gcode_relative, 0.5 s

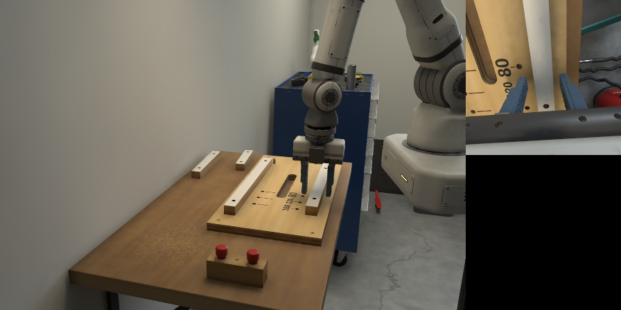R 372 118 46, 0 0 -100, -97 26 0, 45. Base. Camera 520 1109 439, 5 -95 -30, -100 -5 0

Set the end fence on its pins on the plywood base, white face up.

G91 G1 X64.6 Y-60.7 Z25.4 A-1.3 B-4.3 C0.9 S45.1
